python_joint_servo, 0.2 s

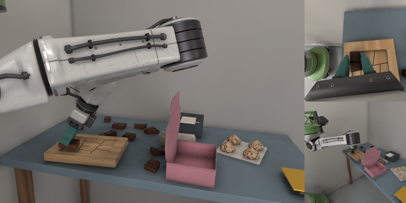R joints 56 100 -106 128 108 -46 142, 741 82 69, -8 49 -87, 99 16 0, 36. Torso joints 332. Camera 65 -319 402, 95 17 -26, 18 -98 3
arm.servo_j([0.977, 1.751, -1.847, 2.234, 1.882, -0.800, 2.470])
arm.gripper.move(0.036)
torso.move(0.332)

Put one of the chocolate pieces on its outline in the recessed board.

arm.servo_j([0.975, 1.743, -1.857, 2.229, 1.872, -0.798, 2.466])
arm.gripper.move(0.030)
